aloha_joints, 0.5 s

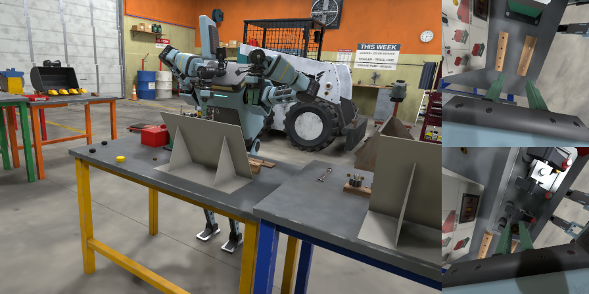R joints 158 -1 -106 95 128 -73 139, 389 84 1010, 0 1 -100, -81 -59 0, 16. L joints 149 71 -84 116 115 -116 -38, 381 360 1098, 0 1 -100, -100 0 0, 46. Torso joints 362. Base. Camera 1659 1011 1269, -81 -52 -27, -55 83 6
[2.607, 1.231, -1.460, 2.026, 2.010, -2.016, -0.666, 0.41, 2.749, -0.025, -1.850, 1.656, 2.226, -1.275, 2.426, 0.15, 0.362, 0.000, 0.000, 0.000]

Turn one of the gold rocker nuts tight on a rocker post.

[2.605, 1.231, -1.461, 2.026, 2.009, -2.015, -0.666, 0.41, 2.730, -0.022, -1.836, 1.655, 2.205, -1.297, 2.385, 0.26, 0.363, 0.000, 0.000, 0.000]
